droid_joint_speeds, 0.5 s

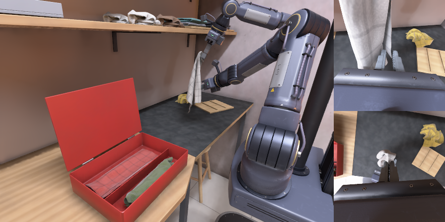R joints -10 3 22 84 -31 82 20, 436 -162 379, 42 0 -91, 15 -99 7, 2. L joints 89 -48 137 105 -82 18 115, 450 -181 210, 84 -28 -47, -31 -95 0, 16. Torso joints 441. Base. Camera 56 736 471, 51 -77 -38, -83 -56 2

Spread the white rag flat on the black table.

[0.00, 0.00, 0.00, 0.00, 0.00, 0.00, 0.00, 0.99, 0.01, 0.01, 0.01, 0.00, 0.02, 0.01, -0.02, 0.91, 0.000, 0.000, 0.000, 0.000]
